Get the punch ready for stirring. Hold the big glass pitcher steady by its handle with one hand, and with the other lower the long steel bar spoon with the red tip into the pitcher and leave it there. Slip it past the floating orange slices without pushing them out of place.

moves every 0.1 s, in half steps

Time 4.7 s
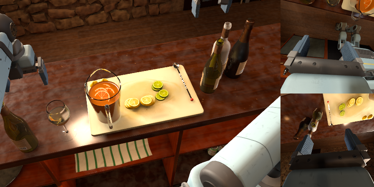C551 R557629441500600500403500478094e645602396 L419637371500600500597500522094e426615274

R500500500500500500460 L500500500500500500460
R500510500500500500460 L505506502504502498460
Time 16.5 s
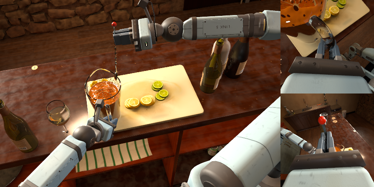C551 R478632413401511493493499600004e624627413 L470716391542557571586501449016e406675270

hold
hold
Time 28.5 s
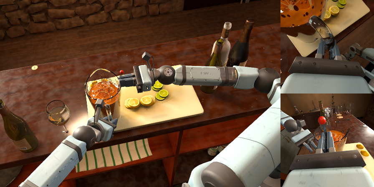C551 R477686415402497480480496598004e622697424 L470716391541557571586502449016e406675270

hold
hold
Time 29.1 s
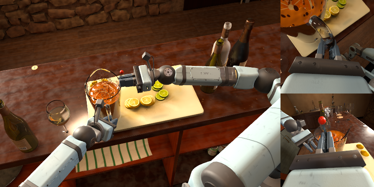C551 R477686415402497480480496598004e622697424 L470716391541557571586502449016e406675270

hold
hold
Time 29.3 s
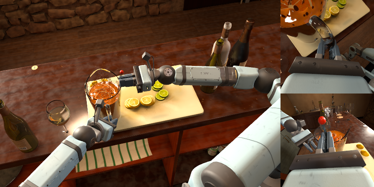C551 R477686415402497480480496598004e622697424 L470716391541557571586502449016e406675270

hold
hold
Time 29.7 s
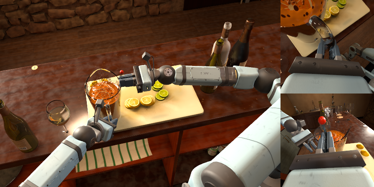C551 R477686415402497480480496598004e622697424 L470716391541557571586502449016e406675270

hold
hold
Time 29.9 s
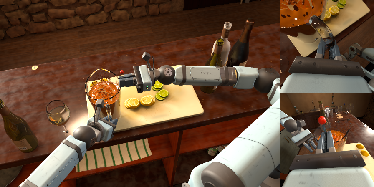C551 R477686415402497480480496598004e622697424 L470716391541557571586502449016e406675270

R498514501
R500500500
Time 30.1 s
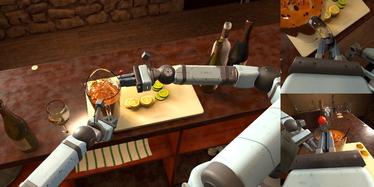C551 R477686415402499480480497598004e622696424 L470716391541557571586501449016e406675270

R500498500500498491500
R498498501500500491500
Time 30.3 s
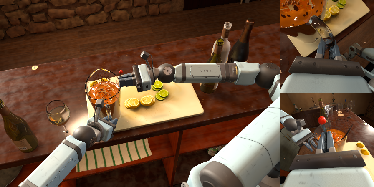C551 R477686415402501479479497598004e622692425 L470716391542557571586501449016e406675270

R496498502500500489500
R496498500500500491500
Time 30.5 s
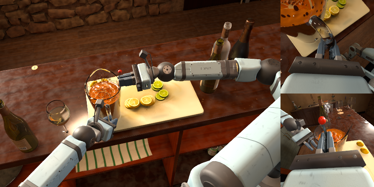C551 R477685415402505480479498598004e622687426 L470716391542557571586501449016e406675270

hold
R498500501501500497500
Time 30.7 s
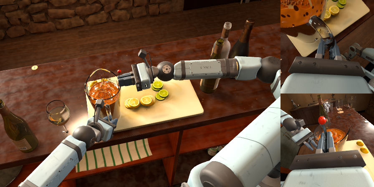C551 R476685415402507480480498598004e622684426 L470716391542557571586501449016e406675270

hold
hold
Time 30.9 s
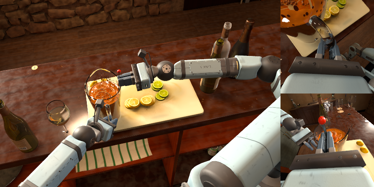C551 R476685415402508480479498598004e621683426 L470716391542557571586501449016e406674270

hold
hold
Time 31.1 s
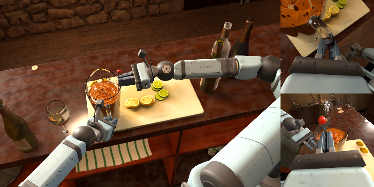C551 R476685415402508480479498598004e621683426 L470716391542557571586501449016e406675270

hold
hold
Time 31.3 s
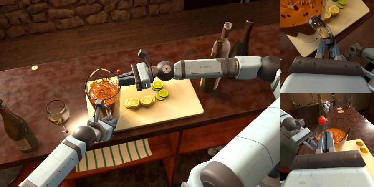C551 R476685415402508480479498598004e621683426 L470716391542557571586501449016e406674270

hold
hold
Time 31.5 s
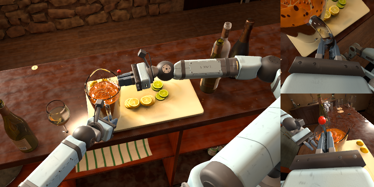C551 R476685415402508480479498598004e621683426 L470716391542557571586501449016e406674270

hold
hold
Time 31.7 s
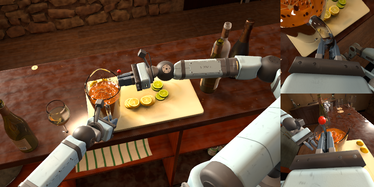C551 R476685415402508480479498598004e621683426 L470716391542557571586501449016e406674270

hold
hold
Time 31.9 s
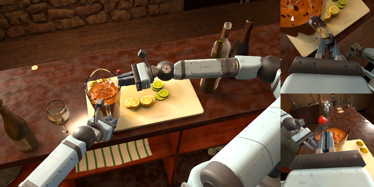C551 R476685415402508480479498598004e621683426 L470716391542557571586501449016e406674270

hold
hold
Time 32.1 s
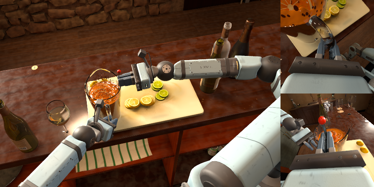C551 R476685415402508480479498598004e621683426 L470716391542557571586501449016e406674270

hold
hold
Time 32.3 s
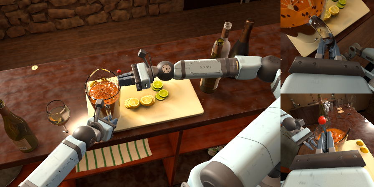C551 R476685415402508480479498598004e621683426 L470716391542557571586501449016e406674270

hold
R500502500
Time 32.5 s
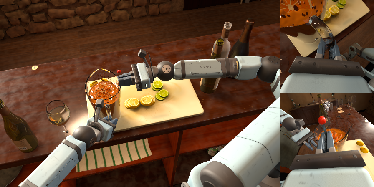C551 R476685415402508480479498598004e621683426 L470716391542557571586501449016e406674270

hold
hold
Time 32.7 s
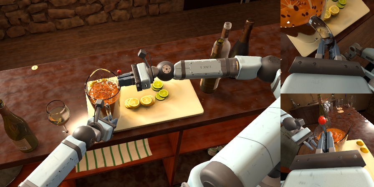C551 R476686415402508480479498598004e621683426 L470716391542557571586501449016e406674270

hold
hold
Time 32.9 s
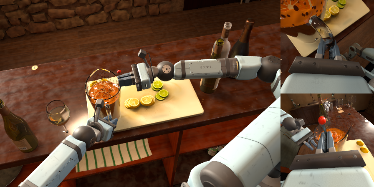C551 R476686415402508480479498598004e621683426 L470716391542557571586501449016e406674270

hold
hold
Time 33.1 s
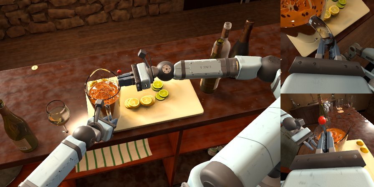C551 R476686415402508480479498598004e621683426 L470716391542557571586501449016e406674270

hold
hold
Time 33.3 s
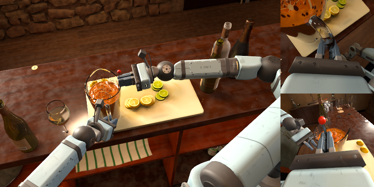C551 R476686415402508480479498598004e621683426 L470716391542557571586501449016e406674270

hold
hold
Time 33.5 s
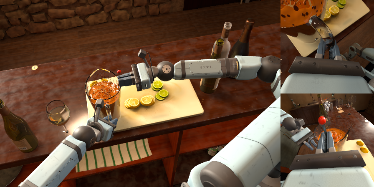C551 R476686415402508480479498598004e621683426 L470716391542557571586501449016e406674270

hold
hold
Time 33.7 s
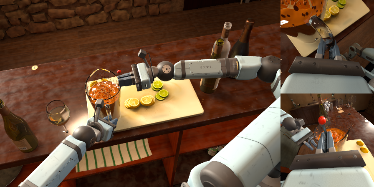C551 R476686415402508480479498598004e621683426 L470716391542557571586501449016e406674270

hold
hold
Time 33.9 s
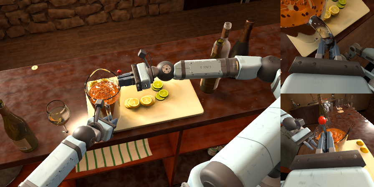C551 R476686415402508480479498598004e621683426 L470716391542557571586501449016e406674270

hold
hold
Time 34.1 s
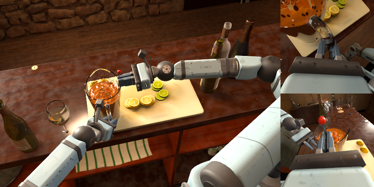C551 R476686415402508480479498598004e621683426 L470716391542557571586501449016e406674270

hold
hold
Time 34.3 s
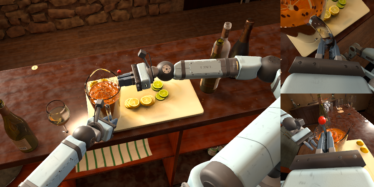C551 R476686415402508480479498598004e621683426 L470716391542557571586501449016e406674270

hold
hold
